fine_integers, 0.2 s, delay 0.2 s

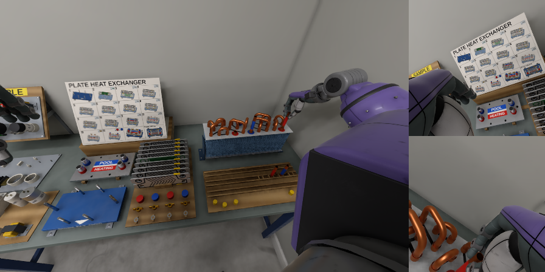R 384 -591 249, 4 -2 -100, 94 -34 5, 4, tips 15 38 124, 23 57 125, 6 56 125, -10 43 55. L 408 168 444, 0 0 -100, -100 0 0, 96, tips 15 12 123, 21 -106 124, 4 -106 125, -13 -107 122. Base. Head -27 44. Camera 102 -37 609, 64 -33 -70, -46 -89 0
38390,-59131,24924,25400,17827,417,355,1546,3791,12379,2330,5722,12497,610,5569,12469,-993,4291,5547,40827,16757,44407,22207,-22213,30,9600,1508,1200,12309,2108,-10569,12422,398,-10624,12529,-1253,-10686,12156,0,0,0,-4726,7692

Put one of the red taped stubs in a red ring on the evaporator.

38372,-59114,24245,25404,17831,408,0,1647,4997,11952,2189,5020,12231,587,4996,12187,-991,4295,5539,40822,16749,44409,22206,-22215,30,9600,1508,1200,12309,2108,-10569,12422,398,-10624,12529,-1253,-10686,12156,6,0,0,-4728,7692
